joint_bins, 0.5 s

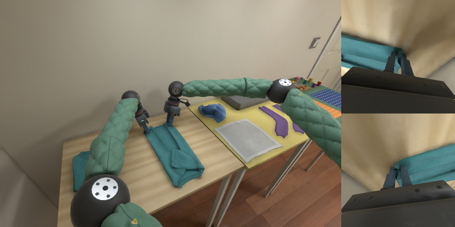R joints 104 30 -106 76 -62 75 -33, 933 -111 856, -5 29 -96, -96 26 13, 16. L joints 103 16 -109 59 -55 84 -66, 967 21 856, -19 -22 -96, 96 -25 -13, 17. Torso joints 448. Base. Camera 384 352 1464, 61 -52 -60, -65 -76 1

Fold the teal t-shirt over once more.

128 128 129 128 131 131 129 7 128 129 128 130 129 131 128 20 128 128 128 128
